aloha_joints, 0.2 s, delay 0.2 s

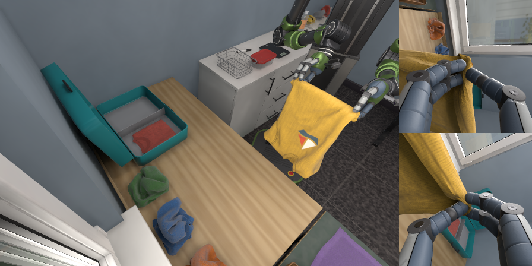R joints -40 -19 143 -26 -94 66, 439 -141 467, 88 -40 -25, 9 -38 92, 0, tips 0 -5 141, 12 8 144, -12 6 144. L joints -11 -20 121 128 -24 47, 532 63 466, 88 -40 -26, 16 -27 95, 0, tips 0 8 142, 12 -8 144, -12 -9 144. Torso joints 835. Base. Camera 1232 -192 942, -58 -27 -77, -46 89 3
[-0.201, -0.352, 2.107, 2.236, -0.410, 0.822, 0.00, 0.000, 0.008, 0.142, 0.012, -0.008, 0.144, -0.012, -0.009, 0.144, -0.699, -0.329, 2.487, -0.460, -1.647, 1.146, 0.00, 0.000, -0.005, 0.141, 0.012, 0.008, 0.144, -0.012, 0.006, 0.144, 0.835, 0.000, 0.000, 0.000]

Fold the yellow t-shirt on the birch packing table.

[-0.199, -0.352, 2.107, 2.237, -0.412, 0.821, 0.00, 0.000, -0.017, 0.126, 0.012, 0.012, 0.133, -0.012, 0.011, 0.134, -0.699, -0.330, 2.488, -0.461, -1.647, 1.146, 0.00, 0.000, 0.018, 0.126, 0.012, -0.012, 0.134, -0.012, -0.011, 0.134, 0.835, 0.000, 0.000, 0.000]
